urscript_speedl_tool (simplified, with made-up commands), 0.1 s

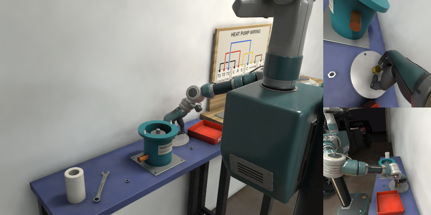R 64 611 1157, 1 100 1, -98 1 -19, 24, tips 16 20 106, 16 74 108, 6 44 74, -10 40 66, -22 39 59. Camera 1407, 1 38 93, 100 -2 0

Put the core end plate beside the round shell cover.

speedl(in_tool([0.001, -0.001, -0.031, 0.00, 0.00, 0.00]), a=5)
rq_move(192)
set_thumb([0.000, 0.000, 0.000])
set_index([0.000, 0.000, 0.000])
set_middle([0.000, 0.000, 0.000])
set_ring([0.000, 0.000, 0.000])
set_little([0.000, 0.000, 0.000])
